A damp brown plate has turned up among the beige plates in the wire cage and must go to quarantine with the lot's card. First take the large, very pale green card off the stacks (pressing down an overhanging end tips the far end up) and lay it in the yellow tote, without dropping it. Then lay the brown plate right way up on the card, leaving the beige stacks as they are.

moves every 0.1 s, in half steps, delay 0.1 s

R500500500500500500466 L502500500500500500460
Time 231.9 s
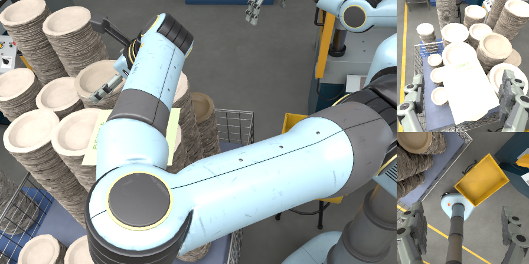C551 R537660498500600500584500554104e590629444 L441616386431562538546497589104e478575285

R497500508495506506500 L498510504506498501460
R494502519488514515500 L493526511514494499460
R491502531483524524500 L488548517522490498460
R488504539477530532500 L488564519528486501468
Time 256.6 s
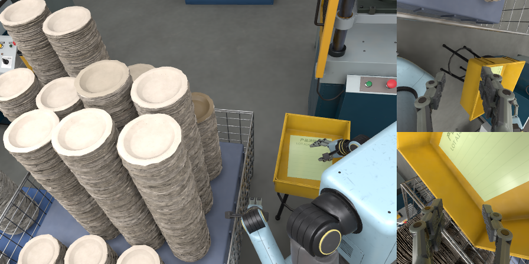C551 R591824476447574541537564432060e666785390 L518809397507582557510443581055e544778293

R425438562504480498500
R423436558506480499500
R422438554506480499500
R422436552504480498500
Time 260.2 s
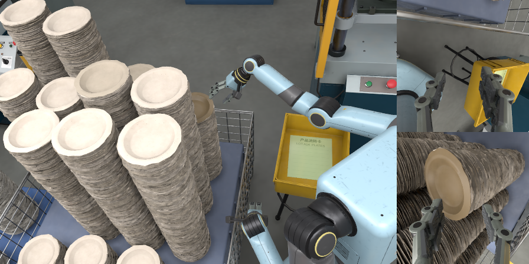C551 R488761504433574502574567497060e583737450 L518821396508582557510443581055e545787292

R500518500e494548503 L500522502e490536499
L500508500
hold
hold
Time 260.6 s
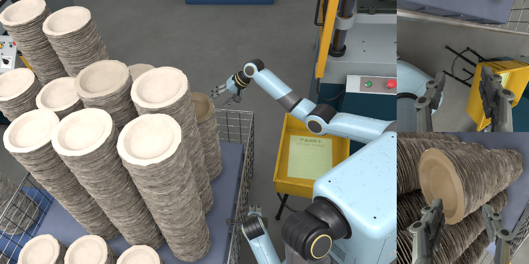C551 R488763504433574502574567497060e582743450 L518824397507582557510443581055e543792292

R502502498
R502502500
R500502500
R492514501502498502500
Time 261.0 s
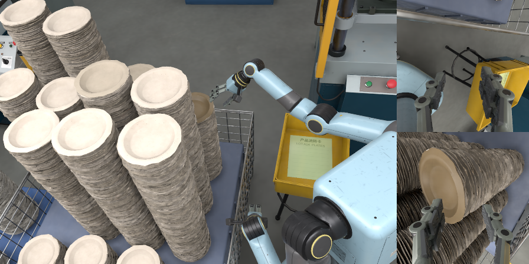C551 R488763504433574502574567497060e582743450 L518824397508582557510443581055e543792292

R480532502501498506500
R472544503501496508500
R470548503501496508500
R474544503501496508500
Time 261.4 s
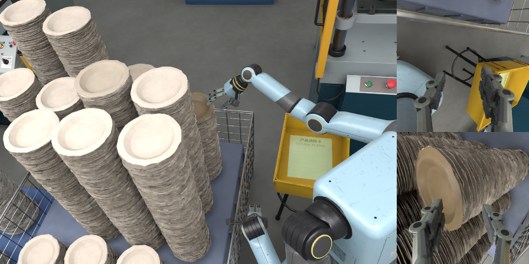C551 R483771504430571501571570500060e582740451 L518824397507582557510443581055e543792292

R480538502
R490532503
R498526500
R504516500
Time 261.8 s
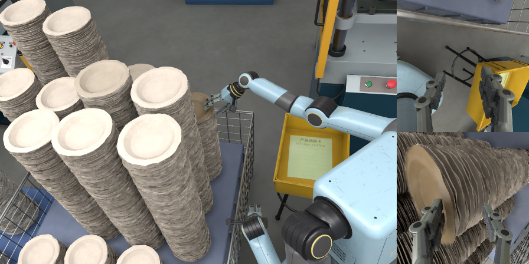C551 R480778505428569500569572500060e582736453 L518824396507582557510443581055e543792292

R508510499500500500500
R514504499
R520498500
R524490501
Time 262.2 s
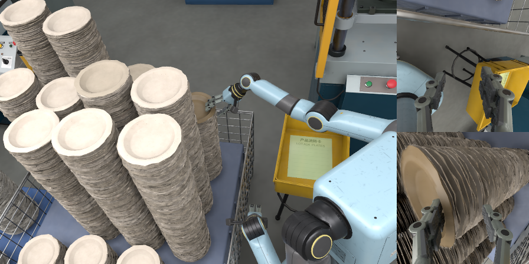C551 R483778505428569500569572500060e583743451 L518824396508582557510443581055e543792292

R526486499
R526488499
R526488499
R526488499
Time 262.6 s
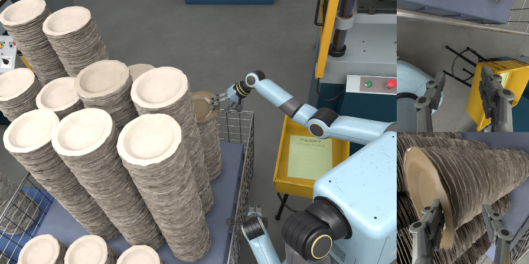C551 R488776505428569500569572500060e585750450 L518824397508582557510443581055e543792292

R524488499
R510488499500500504500
R494486501499500510500
R484484500500498516500
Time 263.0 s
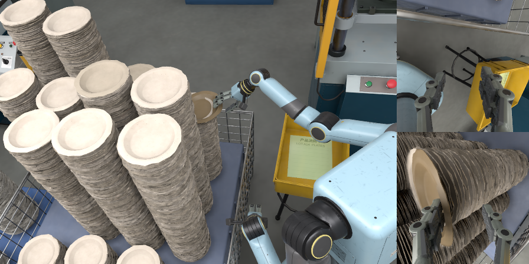C551 R490773505426567500567574500060e587753449 L518824397508582557510443581055e543792292

R480484500500498518500
R482486500500500516500
R486486501499502514500
R492490499
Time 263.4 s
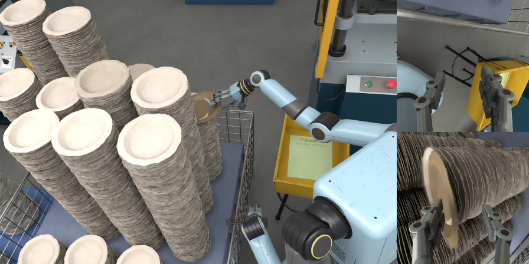C551 R486771505419559500559581500060e587754449 L518824397508582557510443581055e543792292

R496496500500500504500
hold
hold
R502498498
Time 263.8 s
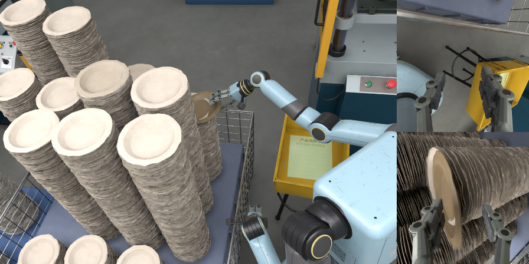C551 R486770505418557500557582500060e587754449 L518824397508582557510443581055e543792292

hold
hold
R500498500502500500460
R500498500500500500460
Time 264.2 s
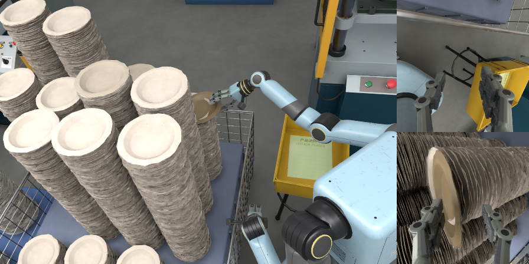C551 R486770505418557500557582500059e587754449 L518824397508582557510443581055e543792292

R500500500500500500460
R500500500500500500460
R500500500500500500462
hold
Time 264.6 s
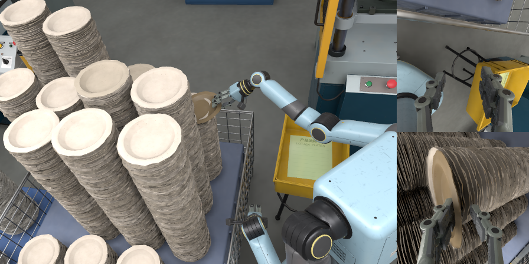C551 R486770505418557500557582500010e587754449 L518824397508582557510443581055e543792292

hold
hold
hold
hold
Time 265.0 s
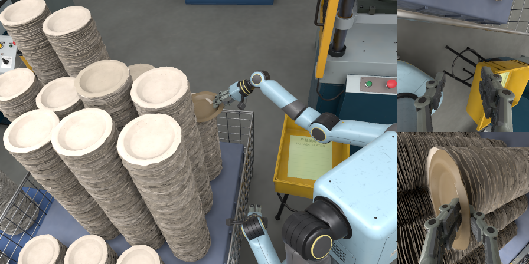C551 R486770505418557500557582500005e587754449 L518824396508582557510443581055e543792292

R502492502500500500500
R505476509500500504500
R513460513501500506500
R524452517499502508500
R543460513499508506500
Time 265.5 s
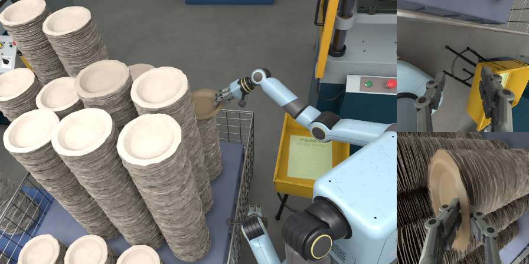C551 R488765507416555500555584500005e588754450 L518824397508582557510443581055e543792292

R569476511498514502500
R592492508498518498500
R608498507496522496500 L500498500500500502500
R616502506496524496500
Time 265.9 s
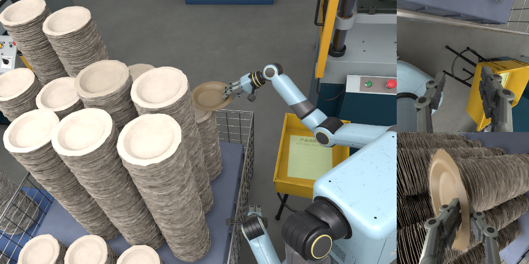C551 R502761509416554508554584494005e596766447 L518824397508582557510443581055e543792292

R620504503496524496500
R620508503496526496500
R621510501496526496500
R621516499496528496500
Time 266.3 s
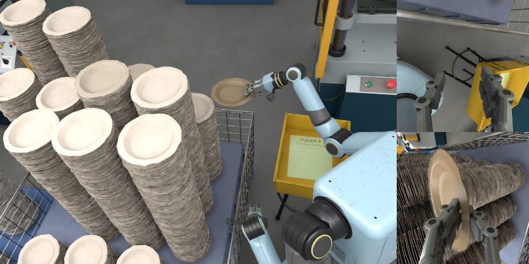C551 R526761510420557522554582482005e609779444 L518824397507582557510443581055e544792292

R619522497497528494500
R617532492495530493500
R616538488495530493500
R612548484497530494500
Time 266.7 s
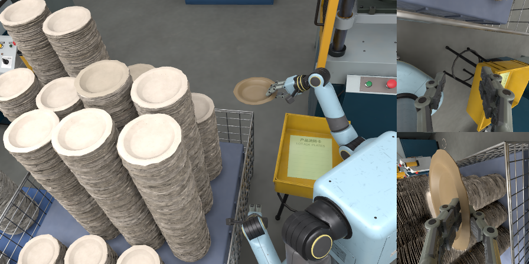C551 R550766509428560535552580469005e626789441 L518824397507582557510443581055e544792292

R605556477497532494500
R598566472496532496500
R592574468496532496500
R584582465497532494500
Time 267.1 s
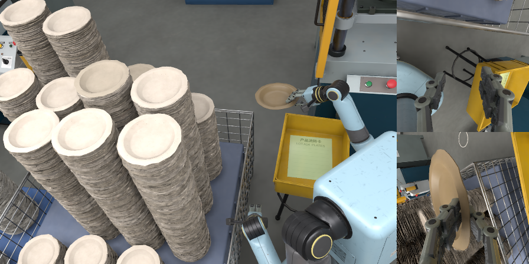C551 R571778504439563548546578457005e645797429 L518824397507582557510443581055e544792292

R577588460495530493500
R567592457495530493500
R563596454496530496500
R557598454496530496500
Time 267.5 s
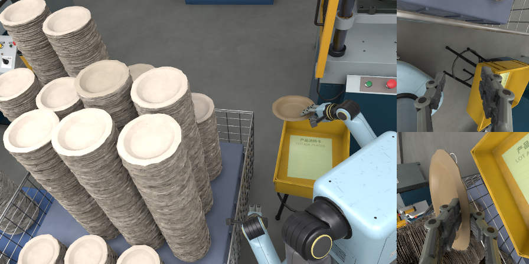C551 R586796497453567558539574446005e656801409 L518824397507582557510443581055e544792292

R551598453497528494500
R545596455497526494500
R539588456498522496500
R532574461498520496500
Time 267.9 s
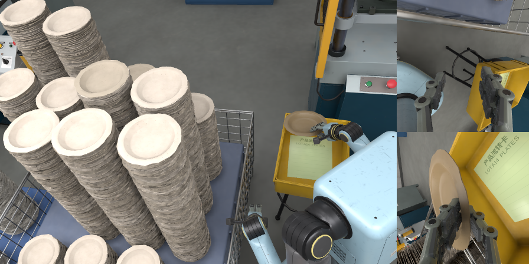C551 R596815488467569564530572438005e658801387 L518824397507582557510443581055e544792293

R525560469498516498500
R518542478498512498500
hold
hold
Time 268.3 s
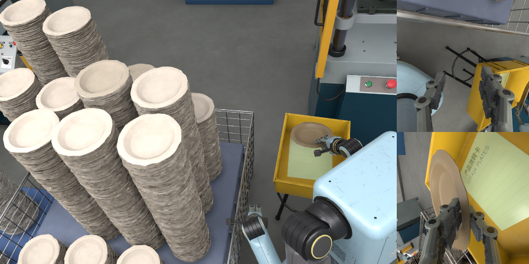C551 R601826482475570566525571434005e657799377 L518824397507582557510443581055e544792293

hold
R500500500
R500502500
R499522506496500500500
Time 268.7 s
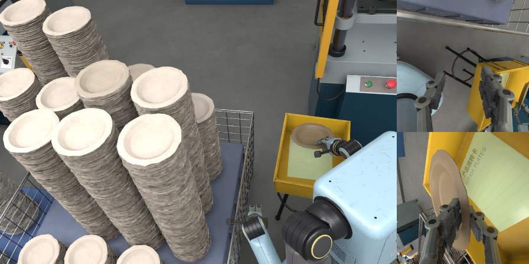C551 R601826482475571566525571434005e657799377 L518824397507582557510443581055e544792292

R499544512492500497500
R500566518488500495500
R500576518488500495500
R499576514490500497500
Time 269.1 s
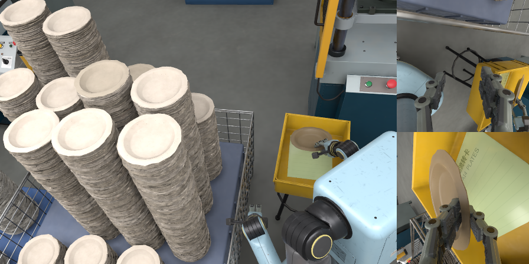C551 R601838485477576561527565429005e657800383 L518824397507582557510443581055e544792292

R499572508
R500560502498500500500
R502548500
R500536498
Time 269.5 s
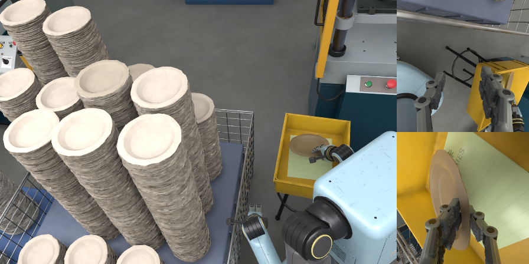C551 R600851486478577559527564428005e657801386 L518824397507582557510443581055e544792292

R500530498
R500524498
R500522500
R500514500
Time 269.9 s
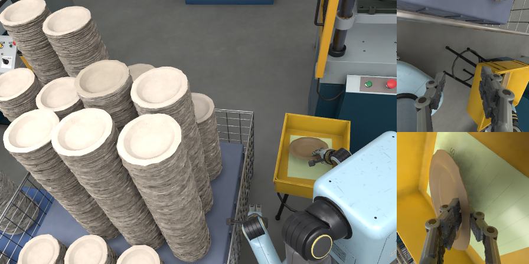C551 R600857486478577559527563428005e656801386 L518824397507582557510443581055e544792292

hold
hold
R500502498498500500540
R500502498498500500540
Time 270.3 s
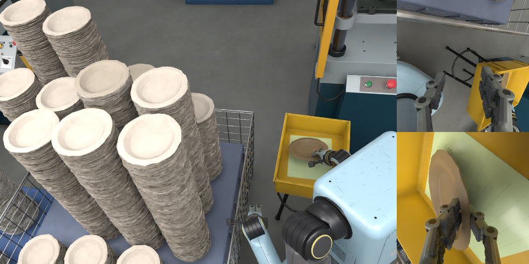C551 R600857486477577560527564428006e656801386 L518824397507582557510443581055e544792292

R500500500498500500540
R500498502500500500540
R500498500500500500540
R500500498500500500540
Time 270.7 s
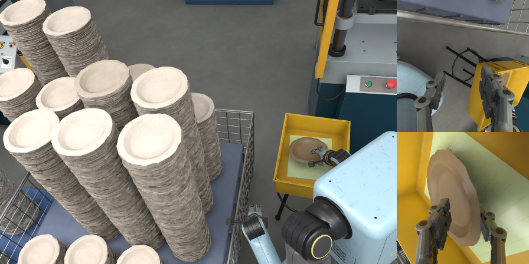C551 R600858486478577559527563428055e656801386 L518824397507582557510443581055e544792292

R500500500500500500533
hold
hold
hold
